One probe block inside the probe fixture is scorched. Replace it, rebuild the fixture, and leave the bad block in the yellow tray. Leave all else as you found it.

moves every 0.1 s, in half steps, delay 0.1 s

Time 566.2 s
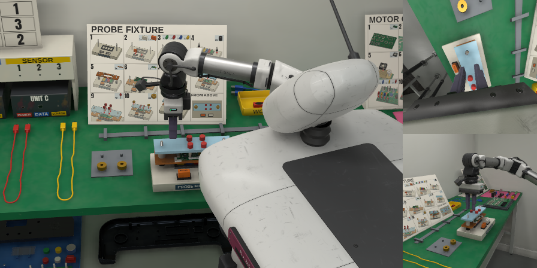C536 R488766611500600499497501600021e575718587

R417502506502512501500
R417506506502510501500
R419516507500510500500
R426534506500510500500
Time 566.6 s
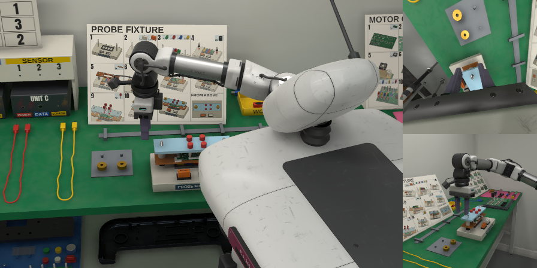C536 R470767612500600499506501600038e557720591

R436552505502510501500
R456566503502508501500
R473570502502506501500
R488564500
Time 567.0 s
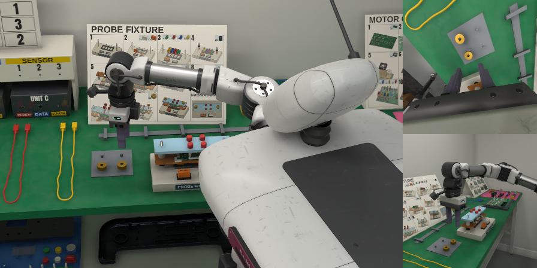C536 R457777613500600499513500599038e544725593

R498554499499502502500
R500540500
R502528501
R501520498
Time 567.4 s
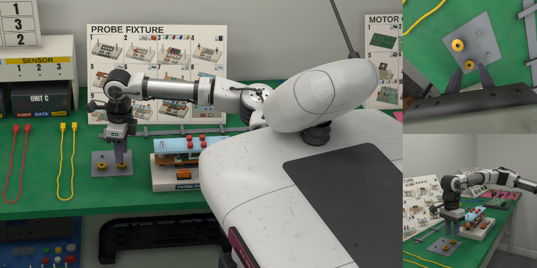C536 R455789613500600499515501599038e543731594

R501514498
R500506500
hold
hold
